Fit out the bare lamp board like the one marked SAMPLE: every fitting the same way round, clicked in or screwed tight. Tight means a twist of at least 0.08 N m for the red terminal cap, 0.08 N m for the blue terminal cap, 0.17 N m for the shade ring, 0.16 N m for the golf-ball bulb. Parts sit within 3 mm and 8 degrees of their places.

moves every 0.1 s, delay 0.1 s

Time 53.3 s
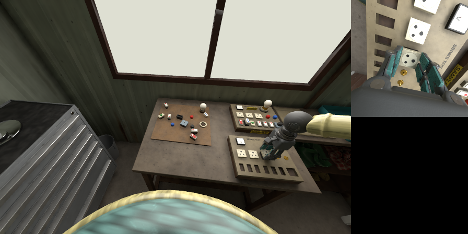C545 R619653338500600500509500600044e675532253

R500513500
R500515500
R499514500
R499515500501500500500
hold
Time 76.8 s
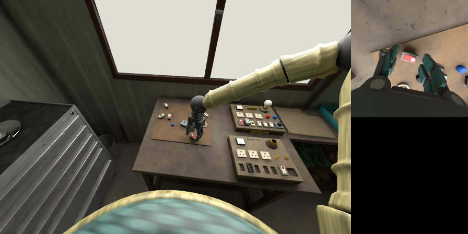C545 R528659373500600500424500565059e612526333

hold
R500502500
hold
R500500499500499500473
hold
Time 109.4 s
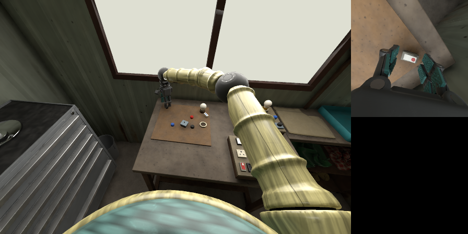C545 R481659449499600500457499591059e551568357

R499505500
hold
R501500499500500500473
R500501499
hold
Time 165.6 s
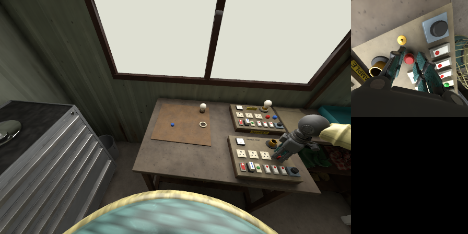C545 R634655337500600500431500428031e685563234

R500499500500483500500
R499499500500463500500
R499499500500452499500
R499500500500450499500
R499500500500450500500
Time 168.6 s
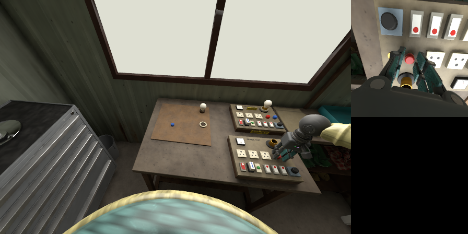C545 R634655337500600500401500512031e685561234

R499499500500469500500e500502500
R500499500500489500500
R500500500500498500500
hold
R499500500500500500485
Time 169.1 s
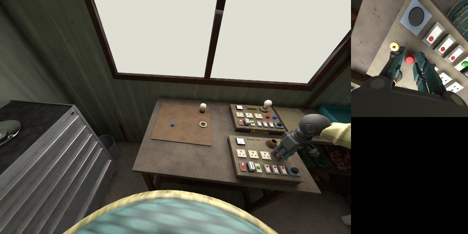C545 R634654337499600500403499475031e685561234

hold
hold
hold
R499499500500503499500
R499499500500520499493
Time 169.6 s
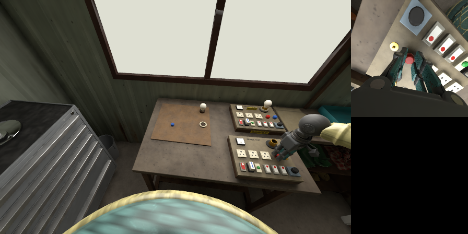C545 R634654337499600500403499475021e685561234

R499499500500539500504
R499499500500548501500
R500499500500549500500
R499500500500550500500
R499500500500550500500
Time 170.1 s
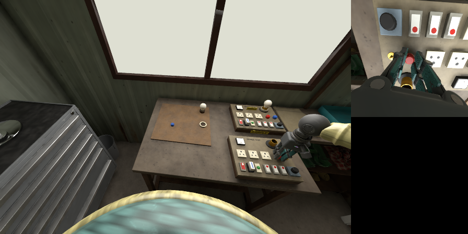C545 R634654337500600500409500541021e685561234

R499500500500550500500e501504498
R500500500500550500500
R500500500501550500500
R499500500500550500500
R499500500500551501500
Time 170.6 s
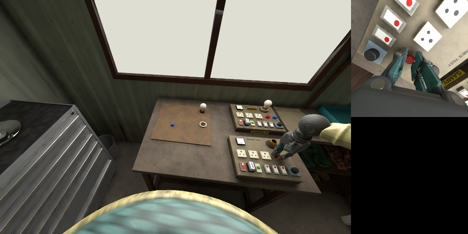C545 R634654337500600500481500598020e685562234

R500500500500551501500
R500500500500550500500
R499500500500550500500
R499500500500550500500
R500500500500550500500
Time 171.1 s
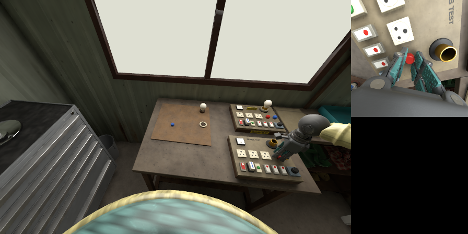C545 R634654337500600500570500572020e685561234

R500500500500550500500
R500500500500550500500
R500500500500550500500
R500500500500550500500e501504498
R500500500500550500500
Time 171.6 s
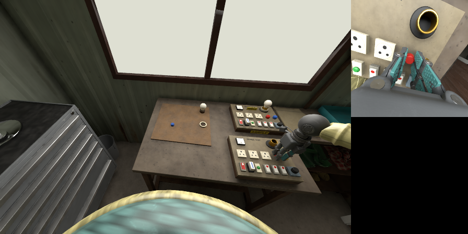C545 R634655337500600500599500484020e685561234

R500500500500550500500
R499500500500550500500
R499500500500550500500
R500500500500550500500
R500500499500550500500
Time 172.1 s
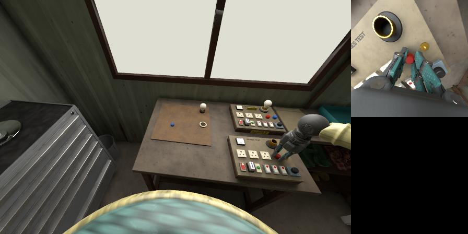C545 R634655337500600499544499410020e685562234

R500500499500550500500
R500500500500550500500
R499500500500550500500
R499500500501547500500
R499500500501529500500
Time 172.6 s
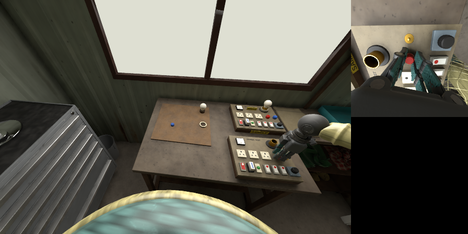C545 R634655337500600499452499412020e685561235

R500500499500510500511
hold
hold
hold
R499499501500497500500
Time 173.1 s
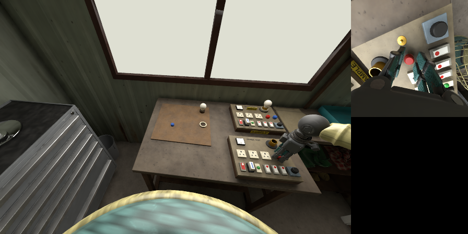C545 R634655337500600499431500427032e685562234

R499499501500479500500
R499499500500460500500e501503497
R499499500500451500500
R500500499500450500500
R500500500500450500500
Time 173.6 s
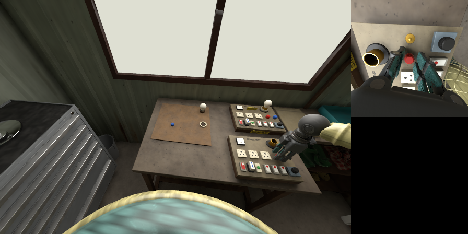C545 R634654337500600500475500403031e685562234

R499500500500450500500
R499499500500450499500
R499499500500450499500
R499499500500449500500
R499499500500449500500
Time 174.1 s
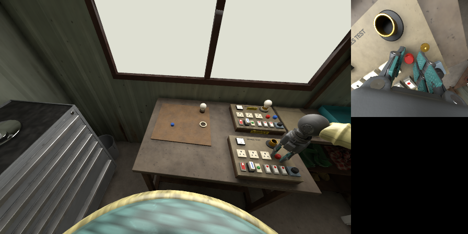C545 R634654337501600499572499430031e685561234

R500500500500450500500
R500500500500450500500
R499500500500450500500e501504498
R499499500500454500500
R499499500500471500500
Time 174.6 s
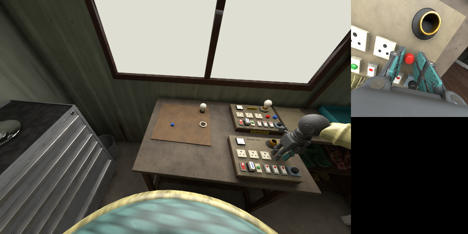C545 R634655337500600500600500510032e685562234

R499500500500490500482
hold
hold
hold
R500499500500504500500
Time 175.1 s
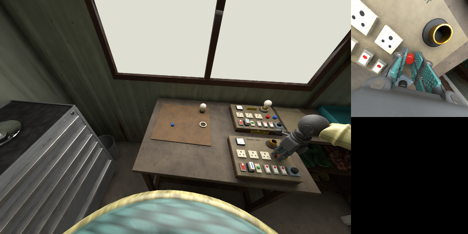C545 R634655337500600500594500535021e685562234

R500499500500521500500
R500499500500540500490
R500499500500549500500
R499500500500550500500
R499500500500550500500
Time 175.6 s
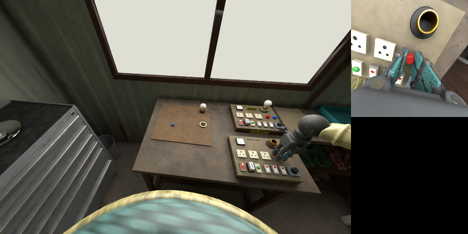C545 R634655337500600500599500485021e685562234

R500500500500550500500
R500500500500550500500
R500500499500550500500
R500500499500550500500
R499500500500550500500
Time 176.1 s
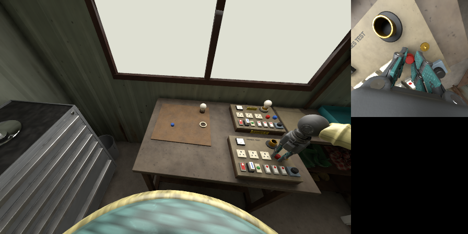C545 R634655337500600500545500410020e685562234

R499500500500550500500
R499500500500540500490e501504497
R500500500500520500500
R500500499500506500500
hold
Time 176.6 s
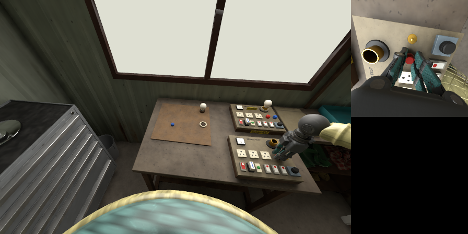C545 R634654337500600500475500403020e685562234

R499500500500501500490
hold
R499500500500500500500
hold
hold
R500500499500513500500
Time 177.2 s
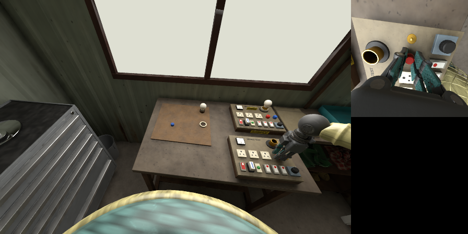C545 R634655337500600500473500404020e685562234

R500500499500525500500
R499500500500519500500
R499500500500508500500
hold
hold
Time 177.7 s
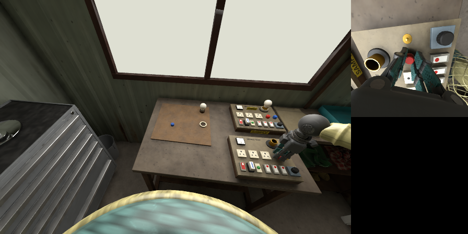C545 R634655337500600500452500412020e685562234

R500500500500502500512
hold
hold
R499499500
R498494500
R498485500
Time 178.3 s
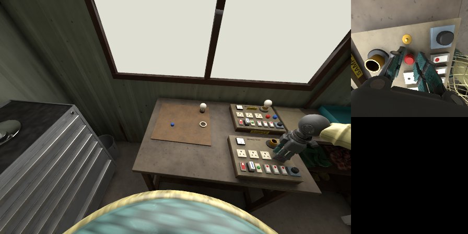C545 R634655337500600500451500413032e685562234

R490480504500499500500
R475480512500496500500
R459487520499494500500
R447497525500493500500
R441503527500492500500e481468566
